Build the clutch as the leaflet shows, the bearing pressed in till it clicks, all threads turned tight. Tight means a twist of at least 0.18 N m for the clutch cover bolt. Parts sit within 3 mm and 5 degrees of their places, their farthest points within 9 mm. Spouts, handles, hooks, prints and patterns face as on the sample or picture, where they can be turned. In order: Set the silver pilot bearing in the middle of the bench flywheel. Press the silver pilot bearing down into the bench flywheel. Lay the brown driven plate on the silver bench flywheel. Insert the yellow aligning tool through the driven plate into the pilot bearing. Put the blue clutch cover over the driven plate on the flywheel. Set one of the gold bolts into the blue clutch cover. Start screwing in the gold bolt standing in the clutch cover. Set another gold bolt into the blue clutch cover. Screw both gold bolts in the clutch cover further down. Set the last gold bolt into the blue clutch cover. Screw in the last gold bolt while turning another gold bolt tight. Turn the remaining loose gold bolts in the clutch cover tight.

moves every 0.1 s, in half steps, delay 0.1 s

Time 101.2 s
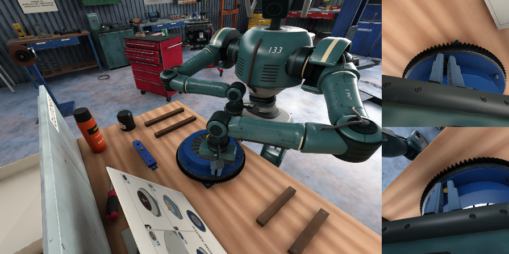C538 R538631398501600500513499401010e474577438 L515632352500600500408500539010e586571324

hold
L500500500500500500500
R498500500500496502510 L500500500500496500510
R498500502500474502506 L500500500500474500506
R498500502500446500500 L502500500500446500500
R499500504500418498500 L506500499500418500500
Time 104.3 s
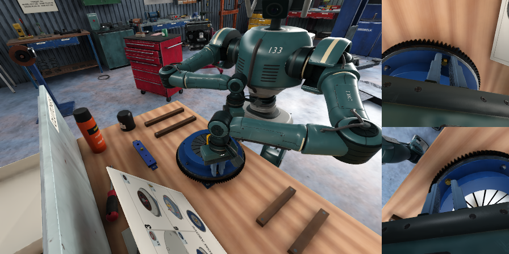C538 R537622400500600499503499400023e472572438 L517632352500600500406500465016e587572324

R395486501502538500500 L500500502500478500500
R385498498502544500500 L500500500
R382500497500546500500
R384502496500546500500
R385504498500546502500
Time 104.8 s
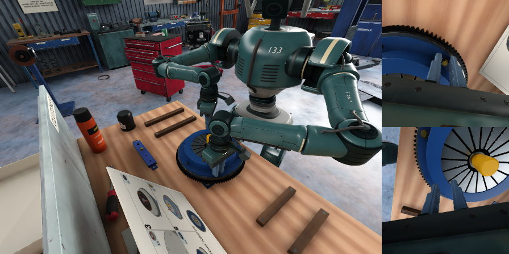C538 R513616400501600500470500405023e462568458 L517632353500600500420500440016e588574324

R385510498500548502500
R384516496500548500500
R386522496500548500500
R387528498500546502500
R389532498500546502500
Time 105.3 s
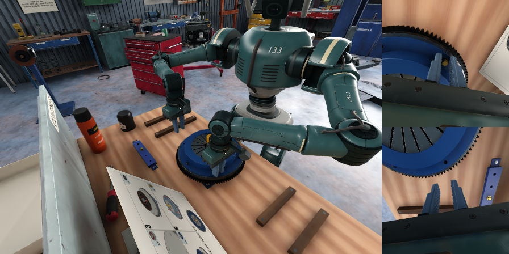C538 R478620399501600500428501431023e460568472 L517632353500600500420500440016e588574324

R391534497498546502500
R391536497498544502500
R393536497500542500500
R400536496500538500500
R415538496500534502500
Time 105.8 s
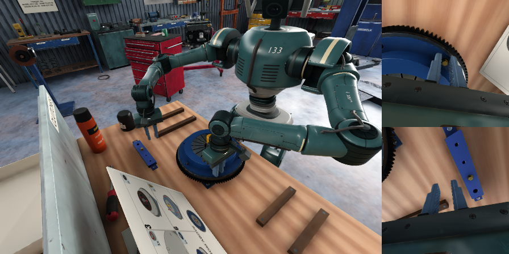C538 R447629399501600500405500468023e460571473 L517632353500600500420500440016e588574324

R443540498500526502500
R469538498500518502500
R488524498498510502500
R498508498
hold
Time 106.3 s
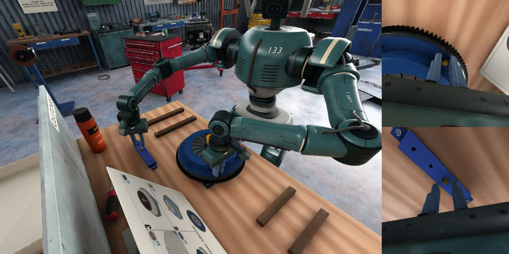C538 R433639399500600500401500489023e461574468 L517632353500600500420500440016e588574324

hold
hold
hold
R502512498500500500495 L498500500500530500484
R502524498 L496500499500562500500
R502528498 L496500499500586498500
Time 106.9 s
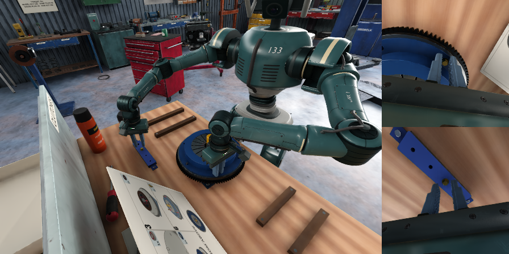C538 R433639398499600499401499489020e461575468 L517632353499600500415499447011e587573324

R500522498 L494500499500600498500
R502518500 L494500499500606498500
R500514500 L494500501500600500500e496484499
L496500501500562500500
R500502500
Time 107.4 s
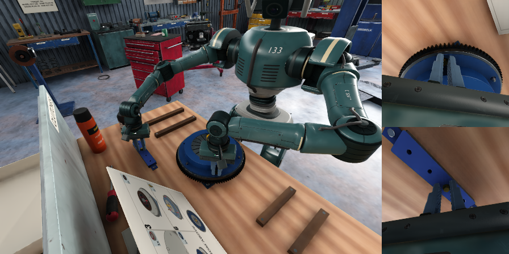C538 R434645398499600499401499489018e462577467 L516632352500600500403500525010e586571324

hold
hold
R500500500500500500482 L500500500500474500510
L502500498500444502506
L504500499500418502500
